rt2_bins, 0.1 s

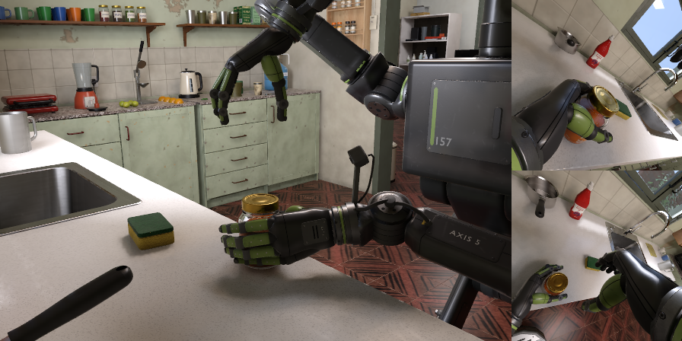R 476 -170 235, -3 -2 -100, 85 -53 -1, 78, tips 15 0 125, 21 93 126, 4 93 126, -12 94 122, -27 93 108. L 507 -145 59, 18 -96 -22, -98 -18 -4, 86, tips 15 4 125, 21 -98 125, 4 -98 125, -13 -98 122, -28 -98 106. Camera 915 408 333, -59 -77 -26, -79 61 -2

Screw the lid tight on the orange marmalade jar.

0 128 128 128 128 128 128 46 128 128 128 128 128 128 128 128 128 128 128 128 128 128 128 127 133 128 128 128 128 0 128 129 127 128 128 128 128 128 128 128 128 128 128 128 128
